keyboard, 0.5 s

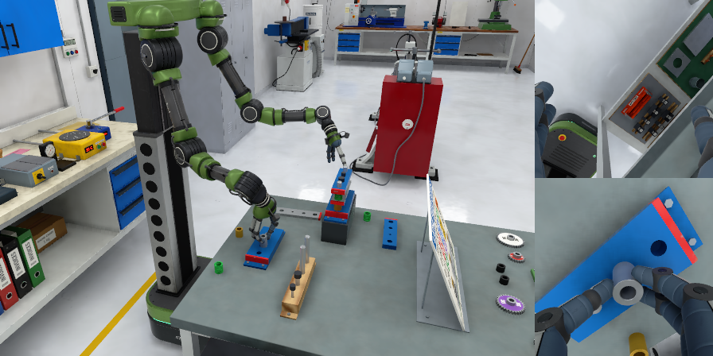R -21 832 1244, -3 100 -3, -79 -4 -61, 16, tips 0 -16 144, 12 16 146, -12 18 147. L 326 779 1788, 21 97 -11, 30 -17 -94, 126, tips 0 75 145, 12 -74 147, -12 -74 147. Base. Camera 1760, -1 43 90, 100 1 0

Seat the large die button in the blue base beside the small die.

R> d1 r14 x15 L> s1
